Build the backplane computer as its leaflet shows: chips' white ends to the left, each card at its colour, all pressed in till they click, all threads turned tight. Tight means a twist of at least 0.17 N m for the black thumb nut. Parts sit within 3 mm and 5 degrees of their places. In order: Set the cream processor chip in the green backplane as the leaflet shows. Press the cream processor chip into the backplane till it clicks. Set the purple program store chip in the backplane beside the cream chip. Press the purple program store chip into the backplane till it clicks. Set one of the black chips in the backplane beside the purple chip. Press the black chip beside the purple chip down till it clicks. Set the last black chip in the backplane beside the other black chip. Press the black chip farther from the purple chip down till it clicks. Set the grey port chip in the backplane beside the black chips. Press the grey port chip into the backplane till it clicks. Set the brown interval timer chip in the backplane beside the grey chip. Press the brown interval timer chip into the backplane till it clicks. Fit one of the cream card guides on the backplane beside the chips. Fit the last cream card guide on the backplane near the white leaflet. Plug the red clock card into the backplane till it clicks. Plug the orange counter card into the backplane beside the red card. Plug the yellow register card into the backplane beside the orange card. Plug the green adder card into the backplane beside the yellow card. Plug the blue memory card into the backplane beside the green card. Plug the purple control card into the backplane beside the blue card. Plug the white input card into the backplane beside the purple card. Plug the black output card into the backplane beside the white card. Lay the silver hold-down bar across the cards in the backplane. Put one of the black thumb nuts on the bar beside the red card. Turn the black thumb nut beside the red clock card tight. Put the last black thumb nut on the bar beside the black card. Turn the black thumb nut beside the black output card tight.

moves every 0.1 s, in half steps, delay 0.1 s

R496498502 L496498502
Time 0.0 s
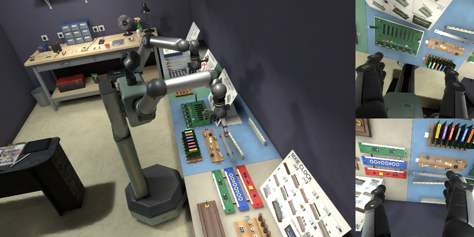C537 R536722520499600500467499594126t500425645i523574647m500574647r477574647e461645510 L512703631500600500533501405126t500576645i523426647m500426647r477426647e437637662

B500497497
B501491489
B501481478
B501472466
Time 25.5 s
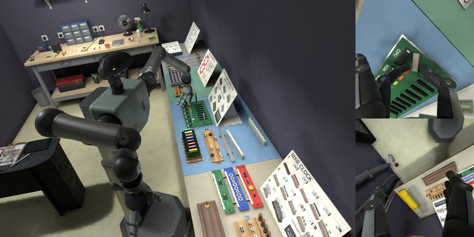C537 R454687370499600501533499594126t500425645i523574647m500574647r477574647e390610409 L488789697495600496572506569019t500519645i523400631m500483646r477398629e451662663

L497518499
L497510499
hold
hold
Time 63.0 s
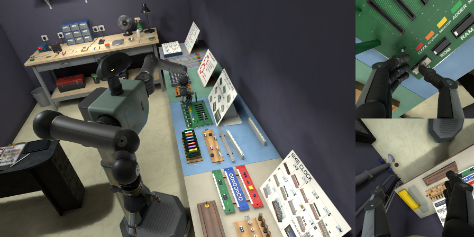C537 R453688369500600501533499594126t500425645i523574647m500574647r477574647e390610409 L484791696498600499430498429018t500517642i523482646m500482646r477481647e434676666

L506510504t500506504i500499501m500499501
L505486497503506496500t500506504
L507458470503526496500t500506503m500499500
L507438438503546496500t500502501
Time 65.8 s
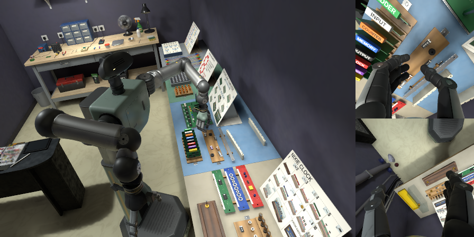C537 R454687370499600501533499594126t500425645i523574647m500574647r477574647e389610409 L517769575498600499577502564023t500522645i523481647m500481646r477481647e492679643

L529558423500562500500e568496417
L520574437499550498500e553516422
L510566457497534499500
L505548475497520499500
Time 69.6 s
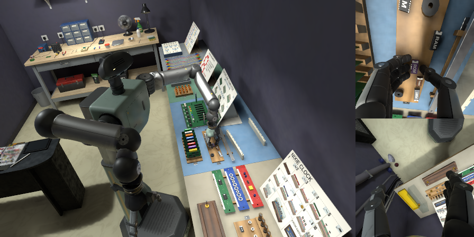C537 R454687370499600501533499594126t500425645i523574647m500574647r477574647e389610409 L528793563498600500598502521018t500518645i523485646m500483646r477484647e507684624

Lt500493497i500503499m500503499r500504498
Lt500486495i500506498m500507498r500507498
Lt500483493i500508497m500509497r500509497
Lt500486494
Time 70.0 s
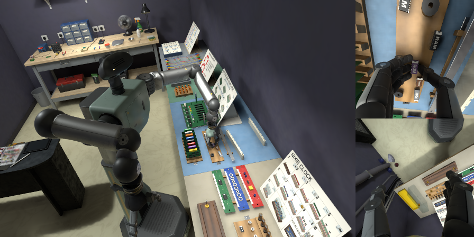C537 R454687370499600501533499594126t500425645i523574647m500574647r477574647e389610409 L528794563498600500598502521011t500514644i523488646m500486646r477488646e507684624

L496498502t500488495i500507498
L494480510t500490496i500506499r500505499
L492458520t500491497i500505499m500507498r500504499
L482436540t500493497r500501500
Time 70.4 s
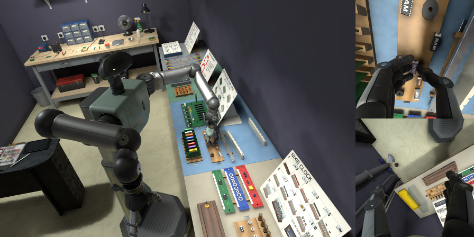C537 R454687370499600501533499594126t500425645i523574647m500574647r477574647e389610409 L527791564498600500598502521009t500512643i523489646m500486646r477492645e507683625

L468424562500502500500t500495499i500503499m500504499r500498501e456462564
L455432585t500497499i500501499m500503499r500497501e433468582
L443446597500502500500t500499500e416480588
L445470592t500499500i500500499m500502500r500497501
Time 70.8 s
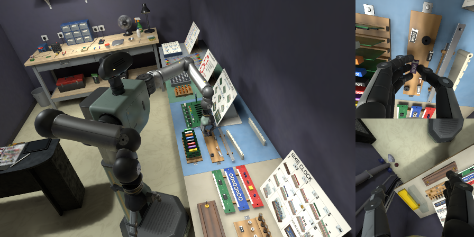C537 R454687370499600501533499594126t500425645i523574647m500574647r477574647e389610409 L520776579498600499598502520010t500513644i523489646m500485647r477490646e497677639

L450492576501502502500t500501500i500499500m500502499
L457504566
L455508567t500501500m500502499
L448512584500502500500
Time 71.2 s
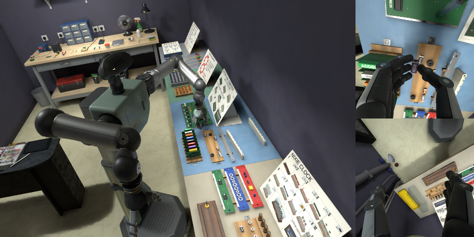C537 R454687370499600501533499594126t500425645i523574647m500574647r477574647e389610409 L509775595498600499598503519011t500515645i523488646m500486646r477488646e479676653

L441514601t500498499i500501500r500501499
L438514613500502500500t500496499m500503499r500502499
L442514618t500497499m500502499r500501499e371506528
L449516619503502501500r500501500
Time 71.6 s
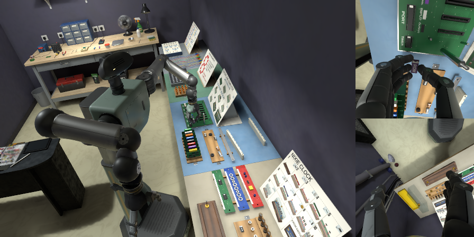C537 R454687370500600501533499594126t500425645i523574647m500574647r477574647e389610409 L497778618497600499598503518011t500514644i523488646m500486646r477489646e453677663

L457516620
L464514625500504500500t500499500m500502500e413494501
L471514626e432494498
L476516628500502500500e454496496
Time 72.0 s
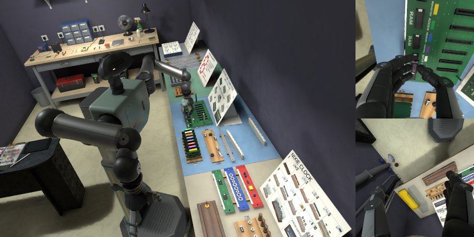C537 R454687370499600501533499594126t500425645i523574647m500574647r477574647e390610409 L488781644497600499599503516011t500514645i523488646m500486646r477489646e430676666

L479514629t500498499e471498496
L482512622502502499500
L486514607502504499500t500499499r500499500
L489524572m500501500
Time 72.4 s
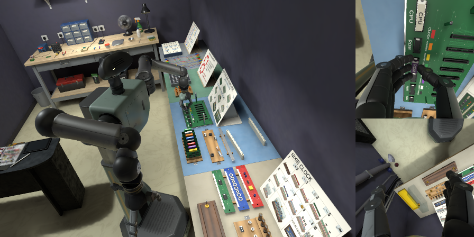C537 R454687370499600501533499594126t500425645i523574647m500574647r477574647e390610409 L484785671497600499599503515010t500514644i523488646m500486646r477490646e423675665

L494530534
L498520510t500499500
L498506501t500498500m500503499r500501500
L497498499500500500500
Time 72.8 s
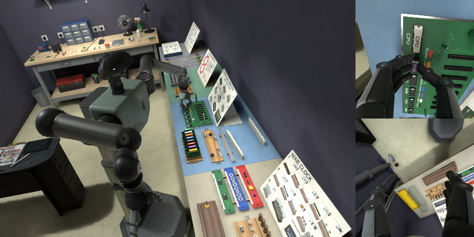C537 R454687370499600501533499594126t500425645i523574647m500574647r477574647e390610409 L483790678497600499599503514011t500515644i523488646m500486647r477489646e426675665

hold
Lm500502499
L499500498
Lt500499499r500499500
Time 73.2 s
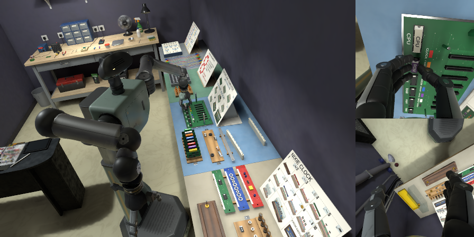C537 R454687370499600501533499594126t500425645i523574647m500574647r477574647e390610409 L483790678497600499599503514010t500514645i523488646m500487646r477490646e426675665

Lt500499500i500500501m500501500
hold
hold
hold
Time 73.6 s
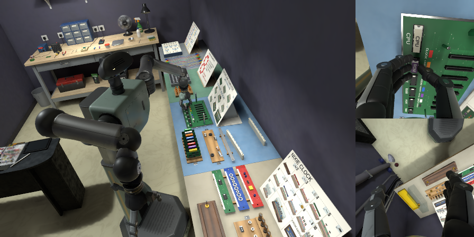C537 R454687370499600501533499594126t500425645i523574647m500574647r477574647e390610409 L483790678497600499599503514011t500515645i523488647m500486647r477489646e426675665

Lt500500499
L498498496
hold
hold
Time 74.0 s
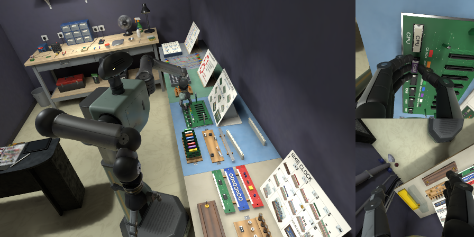C537 R454687370499600501533499594126t500425645i523574647m500574647r477574647e390610409 L483790678497600499599503514011t500515645i523488647m500486647r477489646e426675665

Lt500499500
hold
L498498501497500499500e495508498
L498500501490498498500
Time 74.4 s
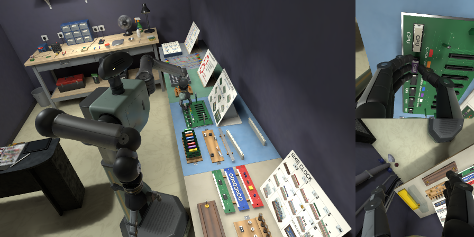C537 R454687370499600501533499594126t500425645i523574647m500574647r477574647e390610409 L483790678497600499599503514011t500515644i523488647m500486647r477489646e426675665

L498504501482496500500
L499504503485496501500
L499504503
L496506500
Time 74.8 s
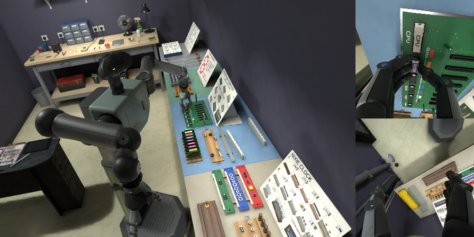C537 R454687370499600501533499594126t500425645i523574647m500574647r477574647e390610409 L483791678497599489599504516011t500515645i523488647m500486647r477489646e427677665

L497506499
hold
Lm500500499
hold
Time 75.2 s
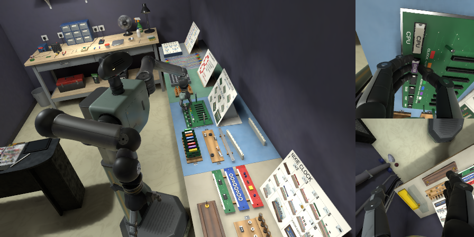C537 R454687370499600501533499594126t500425645i523574647m500574647r477574647e390610409 L483791678497599489599504516010t500515645i523488647m500487647r477489646e428677665

hold
Lm500500501
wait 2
Lm500500499
Lm500500499
Lt500501500i500499500m500499499r500499500
hold
Lt500502500i500498500m500498500r500498500
L497502499t500502500i500497500m500498500r500498500
Lt500505500i500494500m500496500r500495500
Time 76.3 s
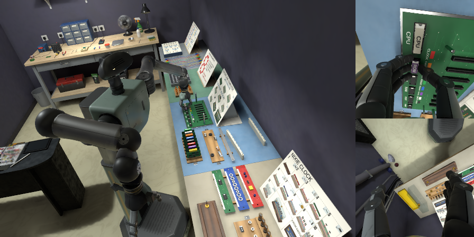C537 R454687370499600501533499594126t500425645i523574647m500574647r477574647e390610409 L483792678497599489599505516013t500516645i523488646m500485646r477488646e428677666

Lt500506500i500493501m500497500r500496500
Lt500503500i500493501m500499500
Lt500502500
Li500495501
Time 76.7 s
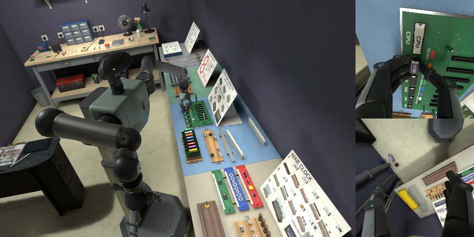C537 R454687370499600501533499594126t500425645i523574647m500574647r477574647e390610409 L483792678497599489599505516021t500520645i523484646m500482646r477484646e428677666

L497498499t500499500
hold
L500496500i500498501
L496490500502500499500i500499501
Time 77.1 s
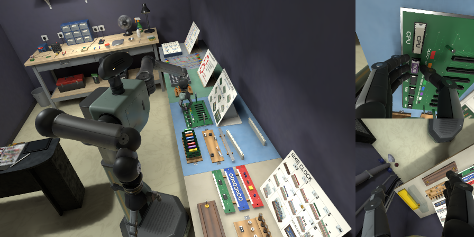C537 R454687370499600501533499594126t500425645i523574647m500574647r477574647e390610409 L483792678497599489599505516020t500520645i523480646m500482646r477484646e428677665

L490480498505502497500m500499500r500499500
L479480497510502497500t500501500i500501499r500498500
L469490495516504496500i500502499
L471498495515504495500
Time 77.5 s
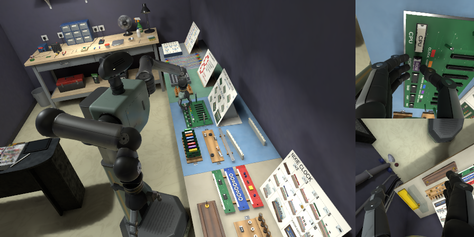C537 R454687370499600501533499594126t500425645i523574647m500574647r477574647e390610409 L481789678498600493599503515020t500520645i523479647m500482646r477483646e424676665

L485498496
L495498498502500499500
hold
L500500500
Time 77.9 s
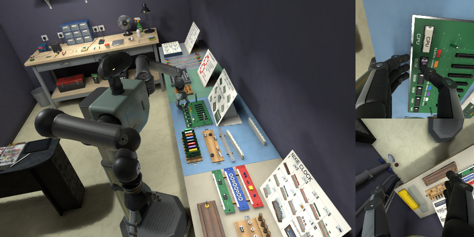C537 R454687370499600501533499594126t500425645i523574647m500574647r477574647e390610409 L477789677500600500599500513021t500520645i523481646m500481646r477482646e418674664

hold
hold
L497506499e500510500
L497514499
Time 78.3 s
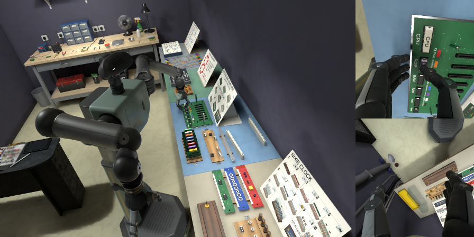C537 R454687370499600501533499594126t500425645i523574647m500574647r477574647e390610409 L478789677500600500599500513021t500520645i523481646m500481646r477482646e418674664

L498518501
L496522502t500501501m500499501r500499501
L494528501t500503502
L491532500
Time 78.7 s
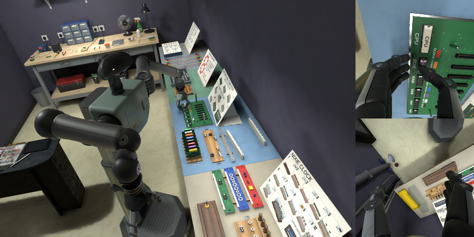C537 R454687369500600501533499594126t500425645i523574647m500574647r477574647e390610409 L479790677502600500599498513018t500517643i523481646m500481646r477482646e418676664

L491532500t500505504
Lt500507505
Lt500508506
Lt500509506
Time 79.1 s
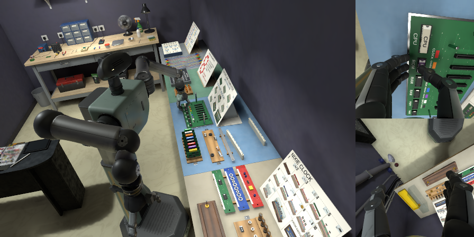C537 R453688369500600501533499594126t500425645i523574647m500574647r477574647e390610409 L479791677504600501599496514018t500516642i523481646m500480647r477481647e418676664

Lt500511506
Lt500512506
L488528499t500513506
L489510501t500513507
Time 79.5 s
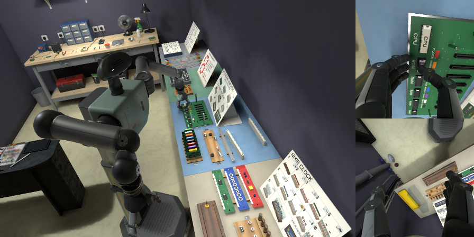C537 R453688369500600501533499594126t500425645i523574647m500574647r477574647e390610409 L479791677504600501599496514018t500516642i523481646m500480647r477481647e418676664

L491492495t500514506
L492482475498494510500t500512505e500498500
L494478447498488510500t500507502
L487482415498482510500t500496498
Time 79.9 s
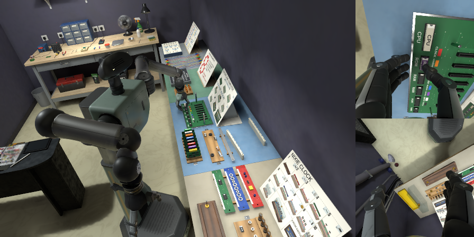C537 R454687370499600501533499594126t500425645i523574647m500574647r477574647e390610409 L477789676501600500599499514028t500526648i523481646m500480647r477481647e417675664

L483486390497478513500t500492496e513502503
L484488376496474515500e527510505
L491490377494472514500e544498507
L503492376494472514500t500498499e572490509
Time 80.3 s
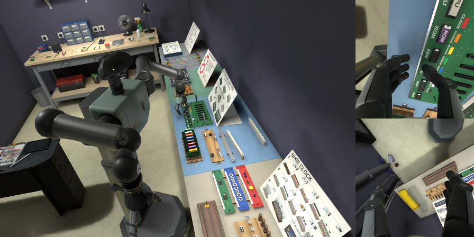C537 R454687370499600501533499594126t500425645i523574647m500574647r477574647e390610409 L475785653492600498595509531025t500523646i523481646m500480647r477481647e419676665

L516492378492470515500e590502507
L535490382489468514500e597512501
L554490388489468514500e608518493
L569490401491470513500
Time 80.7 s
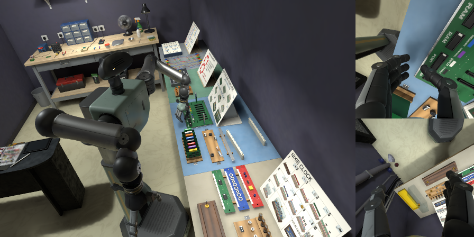C537 R454687370499600501533499594126t500425645i523574647m500574647r477574647e390610409 L479783627483598489584520550024t500522645i523481646m500480647r477481647e436676666

L584490414490472512500
L592490421489472510500
L595492426489474510500
L590496433488476508500
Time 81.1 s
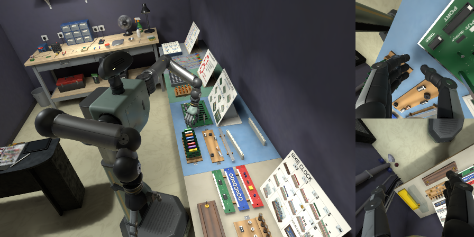C537 R454687370499600501533499594126t500425645i523574647m500574647r477574647e390610409 L496782607477595479569531565024t500522645i523481646m500480647r477481647e462677661

L579502443490478507500
L548520465495486503500
L517534485
L499526498499498498500
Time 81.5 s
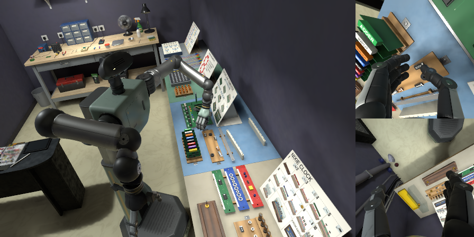C537 R454687370499600501533499594126t500425645i523574647m500574647r477574647e389610409 L513783595475592470557539572024t500522645i523481646m500480647r477481647e478678653

hold
L497500504
hold
hold
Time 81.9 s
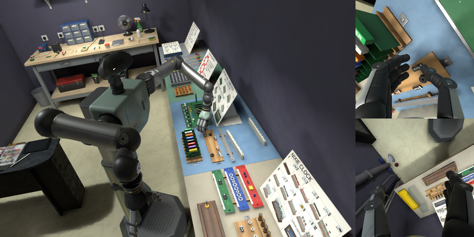C537 R454687370499600501533499594126t500425645i523574647m500574647r477574647e389610409 L513786595476592469557539573024t500522645i523481646m500480647r477481647e479678653

hold
L498510501
L497522499
L497524499
